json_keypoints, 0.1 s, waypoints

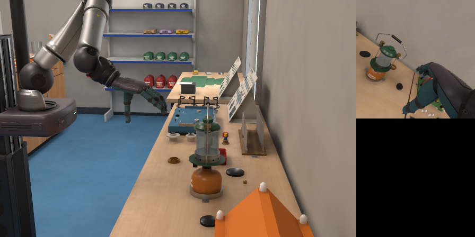R 476 -174 324, 30 0 -96, 96 -1 30, 96, tips 15 -12 123, 21 106 124, 4 106 125, -12 107 122, -29 105 102. Base. Camera 679 -1325 632, -9 96 -27, 100 9 0
{"arm": {"points": [440.5, -173.2, 439.0, 420.6, -173.1, 307.2, 531.4, -174.2, 341.6], "thumb": [15.0, -11.9, 122.8], "index": [21.0, 106.1, 124.1], "middle": [4.2, 106.2, 125.4], "ring": [-12.3, 106.9, 121.7], "little": [-28.6, 104.7, 102.0]}, "base": [0.0, 0.0, 0.000]}

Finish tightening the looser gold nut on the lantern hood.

{"done": true}
